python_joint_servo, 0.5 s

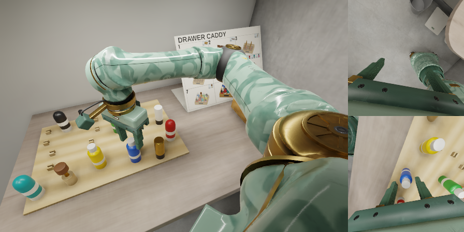R joints 94 53 -78 122 130 -121 11, 436 -221 928, 0 0 -100, 99 15 0, 48. L joints 147 76 -121 134 144 -114 83, 363 318 997, 0 1 -100, -18 -98 -1, 110. Torso joints 244. Base. Head -52 42. Camera 159 -65 1284, 46 -58 -67, -78 -62 0
right.servo_j([1.643, 0.931, -1.356, 2.133, 2.278, -2.109, 0.189])
right.gripper.move(0.048)
left.servo_j([2.574, 1.319, -2.109, 2.337, 2.510, -1.982, 1.445])
left.gripper.move(0.110)
torso.move(0.244)
base.move(0.000, 0.000, 0.000)
head.move(-0.899, 0.733)

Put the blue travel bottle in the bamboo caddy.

right.servo_j([1.648, 0.931, -1.357, 2.132, 2.284, -2.111, 0.191])
right.gripper.move(0.011)
